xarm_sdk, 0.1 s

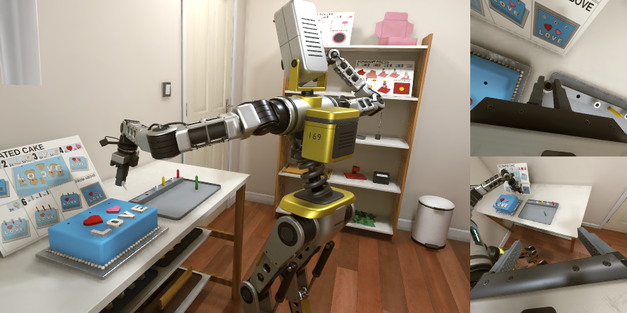R 303 -279 486, 40 67 -62, 83 -55 -5, 110. L 482 494 119, 20 15 -97, 59 -81 0, 19. Base. Camera -621 931 527, 71 -65 -26, -67 -74 4
right.set_servo_cartesian([302.9, -279.0, 486.1, -175.5, -51.3, 53.2])
right.set_gripper_position(850)
left.set_servo_cartesian([482.3, 494.3, 119.3, -179.9, -14.5, 36.1])
left.set_gripper_position(144)
base.move(0.0, 0.0, 0.0)

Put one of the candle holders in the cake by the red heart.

right.set_servo_cartesian([302.9, -279.1, 486.1, -175.5, -51.3, 53.2])
left.set_servo_cartesian([450.9, 534.3, 133.0, -179.8, -19.9, 40.1])
left.set_gripper_position(1)
base.move(0.1, -0.1, 0.0)
